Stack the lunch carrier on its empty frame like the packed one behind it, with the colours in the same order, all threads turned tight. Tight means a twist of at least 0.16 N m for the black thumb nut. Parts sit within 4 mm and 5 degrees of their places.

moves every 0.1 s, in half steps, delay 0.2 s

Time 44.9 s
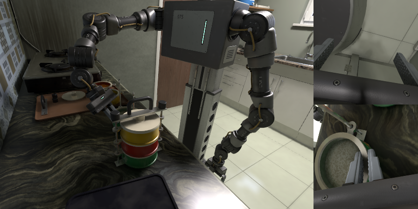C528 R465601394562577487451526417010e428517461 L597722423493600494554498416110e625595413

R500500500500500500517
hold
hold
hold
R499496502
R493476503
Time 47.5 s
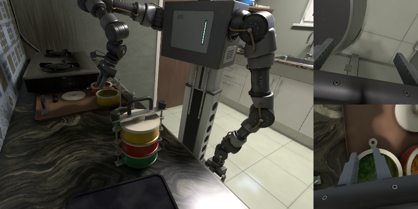C528 R428587450454588486447485583027e419486479 L597722423493600494554498416110e625595413

R468510577508568517500e523514462
R475508563507554514500
R483506547507538512500
R491504525504520505500
R497500508502506501500
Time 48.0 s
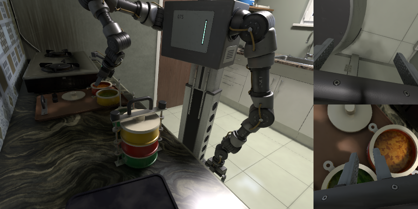C528 R419590470445580524506476597027e426486467 L597722423493600494554498416110e625595413

R500500500
hold
hold
hold
R499516502
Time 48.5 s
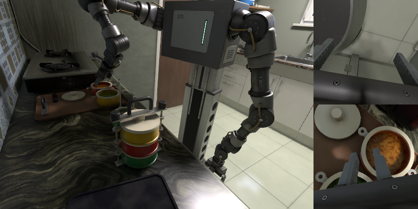C528 R418590473445578530516474595027e426487466 L597722423493600494554498416110e625595413

R495532504500502500500
R492540504
R491538503
R492534504
R494526506
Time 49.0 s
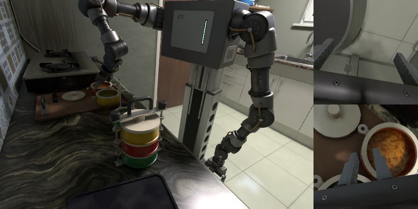C528 R417597474445578531517474595027e425492466 L597722423493600494554498416110e625595413

R498514503
hold
R500500500
R500500500
R500500500500500500473
hold
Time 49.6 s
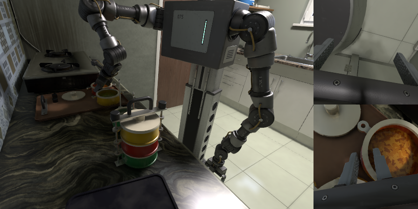C528 R416601474445578531516474595027e424498466 L597722423493600494554498416110e625595413

hold
hold
R500496500
R500482500
R500462500
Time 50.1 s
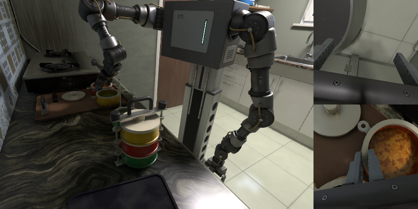C528 R416601474445578530516474595011e424498466 L597722423493600494554498416110e625595413

R500444500
R500432500
R502440501e504442512
R500454500e507454507
R500476500e506476502
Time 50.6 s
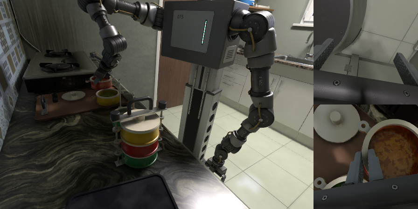C528 R416589474445578530516475595011e424488469 L597722423493600494554498416110e625595413

hold
hold
hold
R510486485503490499500e517480482
R521472468503480499500e535460466
R534456453503472499500e545450461
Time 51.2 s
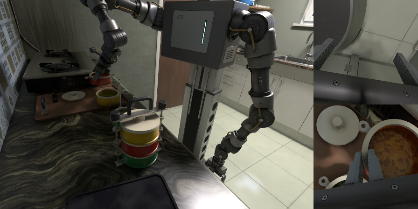C528 R416585474445578530516475595011e424482470 L597722423493600494554498416110e625595413

R542450444500468500500e548450464
R544446441500464500500e549450470
R543448439502462501500e551446474
R543446439503462499500e567434475
R545446439501462498500e569432483
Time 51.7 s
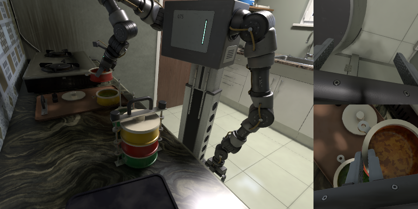C528 R424574462440578515491474596011e435470462 L597722423493600494554498416110e625595413

R548446438500462500500e555442493
R548448438500460500500e544452503
R548452438500460500500
R550458439500462500500
R554466440502462501500
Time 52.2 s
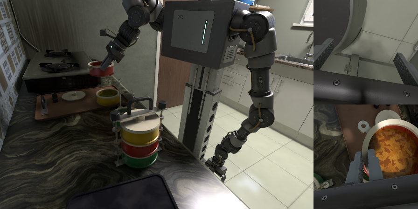C528 R436560445438578493457474587011e450454458 L597722423493600494554498416110e625595413

R560470439502462501500
R563476441500462500500
R565482442500462500500e530488491
R566490443500462500500e532494485
R572496442500462500500e528502480
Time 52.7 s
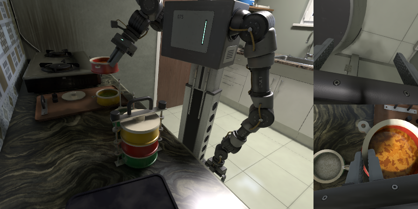C528 R452552428445579472429474566011e458447458 L597722423493600494554498416110e625595413

R575500444500462500500e522510478
R576502443500462500500e520512477
R574502446500462500500e518514481
R572500449500464500500e503524481
R557502461500472500500
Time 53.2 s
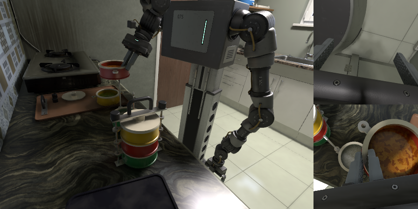C528 R471551412459579454410474537011e464448453 L597722423493600494554498416110e625595413

R540500472499480502500
R522500486
R507498497500498500500
hold
R498498503499500502500
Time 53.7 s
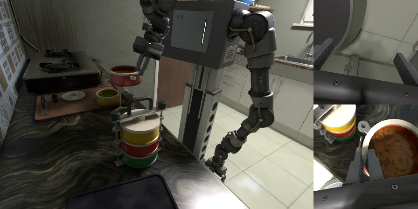C528 R484552403470579446405474515011e465452449 L597722423493600494554498416110e625595413

hold
hold
R500516500
R498538499498500503500
R498548499
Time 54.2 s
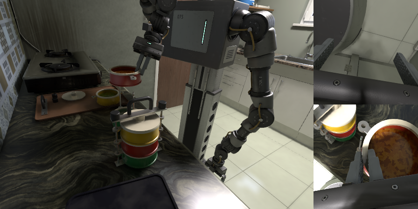C528 R484552403470578445404475515011e465452449 L597722423493600494554498416110e625595413

R497546501
R499536502501502503500
R501526503
R501518503
R502516501
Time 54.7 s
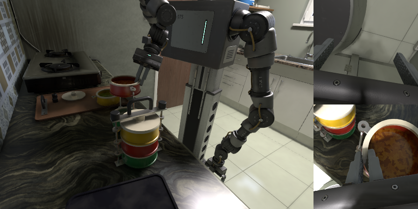C528 R484563402469578445405474516011e466462442 L597722423493600494554498416110e625595413

R500508500
hold
R499498502
hold
hold
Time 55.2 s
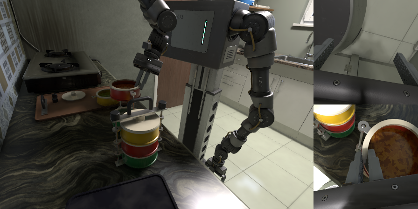C528 R484567403469578445405474516011e467465440 L597722423493600494554498416110e625595413

hold
R500522500
R502548501
R502568501
R500574500
R499566502500498500500e481582482
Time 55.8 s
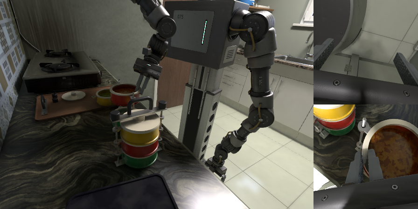C528 R484574403469578445405474516011e467470437 L597722423493600494554498416110e625595413

R501552503e478570490
R501536503
R499522502
R502508501
hold
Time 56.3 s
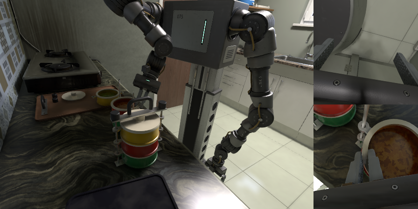C528 R484589403470578445405474515011e464488433 L597722423493600494554498416110e625595413

hold
hold
R497500501500500500516
hold
R500500500
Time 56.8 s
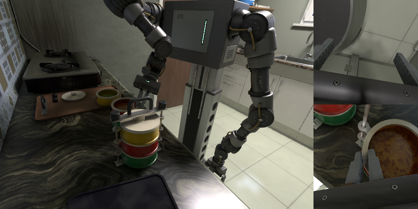C528 R484589403470578445405474515011e464490433 L597722423493600494554498416110e625595413

hold
hold
hold
R501488503
R503464509
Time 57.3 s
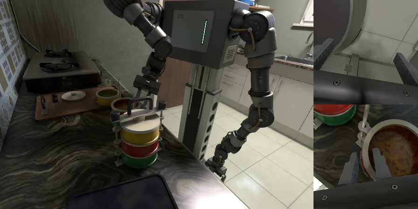C528 R484589403470578445405474515027e464490433 L597722423493600494554498416110e625595413

R493444517499504497500
R472432520499508490500
R446434520501514481500
R420444519499518476500
R406452519499520473500
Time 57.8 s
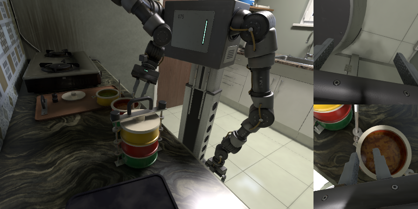C528 R481577406472579446404479519027e460480437 L598722423493600494554499416110e625595413

R405456521499520473500e368486645
R408462530497518472500e385500654
R412474545497518476500e404512652
R415492559496516478500e422528650
R425512570495512482500
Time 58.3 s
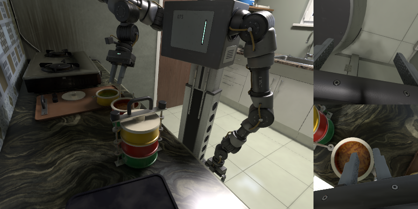C528 R456565413482584449407503537027e426473472 L597722423493600494554498416110e625595413

R437530581493510488500
R451542585493508493500
R459548588493506496500
R461548587493504496500
R462548586493504496500e505568645
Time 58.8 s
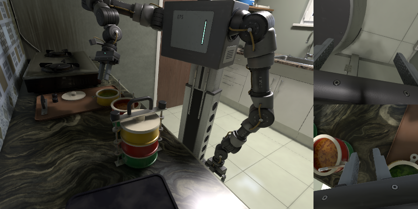C528 R439571433488583445412517545027e411486511 L597722423493600494554498416110e625595413

R461550587493504496500e519560645
R462550586493504496500
R464548584493504496500
R469540573494504498500
R476530554496502499500
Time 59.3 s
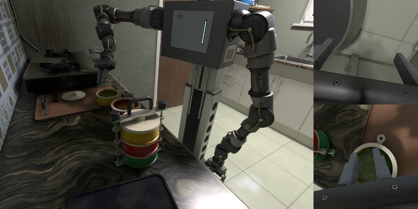C528 R429585457489580441415523547027e414504549 L597722423493600494554498416110e625595413

R486518532497500498500
R494508513498500499500
hold
hold
hold
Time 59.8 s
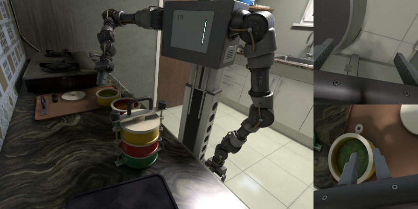C528 R425590467489578438416526548027e422509567 L597722423493600494554498416110e625595413

hold
R502516494
R501532488501500498500
R499538487
R498536489
R500532493
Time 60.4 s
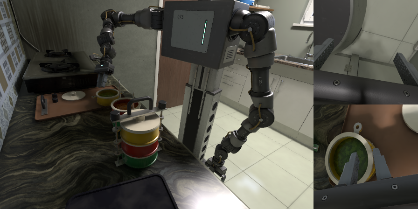C528 R425595466489578439416526548027e420511564 L597722423493600494554498416110e625595413

R499526494
R501514496
R499506497
hold
hold
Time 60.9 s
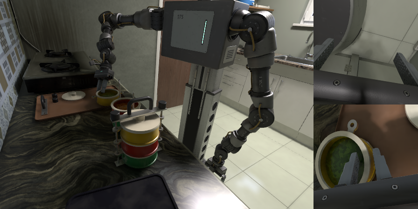C528 R425602464489578439416526548027e418514559 L597722423493600494554498416110e625595413

R502498501500500500473
hold
hold
hold
R500500500
hold
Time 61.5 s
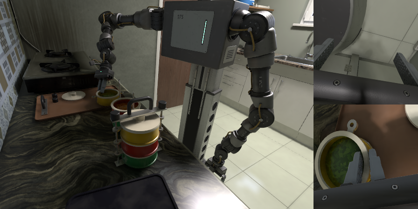C528 R425602464489578439416526548014e418514559 L597722423493600494554498416110e625595413

R500496500
R500482500
R499462497
R501442498
R503432499
R502440501
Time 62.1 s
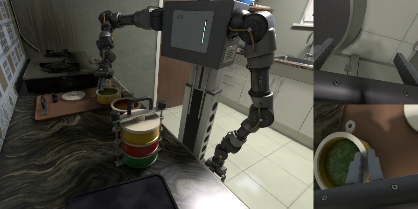C528 R424598464489579439416525548010e419512561 L597722423493600494554498416110e625595413

R500456500
R498476499
R500490500
hold
hold
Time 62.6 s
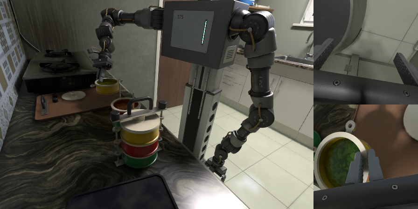C528 R424585464489579439416525548010e420508564 L597722423493600494554498416110e625595413

R501498498
R501498498498500499500
R504490493498496499500
R510476481498488499500
R518460466498478499500
R524448453498470499500
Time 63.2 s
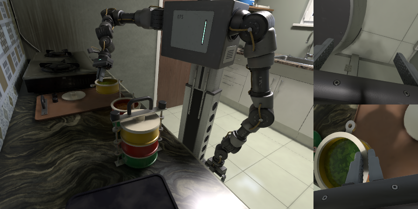C528 R425584463490578439415526547010e420508564 L597722423493600494554498416110e625595413

R528438444500464500500e478462447
R529436445500462500500
R529436445498462499500
R529436445498462499500
R528436447500464500500
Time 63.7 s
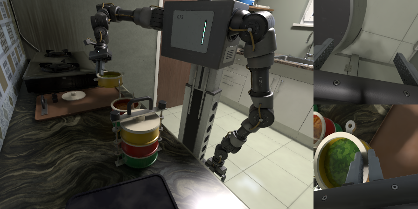C528 R431571451507578438406525521010e415500553 L597722423493600494554498416110e625595413

R529436445499464502500
R530440443497462501500
R530444443498462499500
R532452444498462499500
R533460443500462500500e500462416
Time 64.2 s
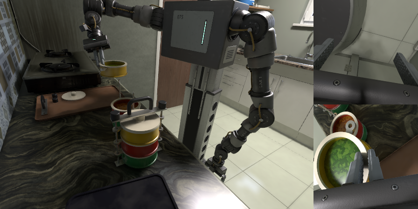C528 R438554436528578445404525486010e411490536 L597722423493600494554498416110e625595413

R536472442500462500500e504466411
R538480439500464500500e508474409
R541490438498464499500
R541498438498464499500
R543506435500462500500
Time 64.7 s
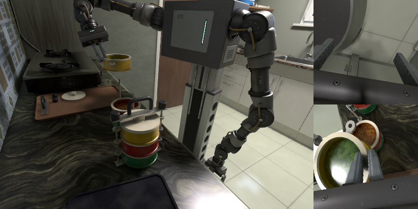C528 R448545420546579458415524453010e411482513 L597722423493600494554498416110e625595413

R545514436500462500500
R546520434500464500500
R545520436500464500500
R538516446500468500500
R528512461500478500500
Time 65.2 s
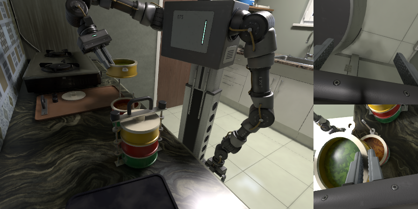C528 R459548403557579476437524426010e418480485 L597722423493600494554498416110e625595413

R518508476500486500500
hold
R500498500
hold
hold
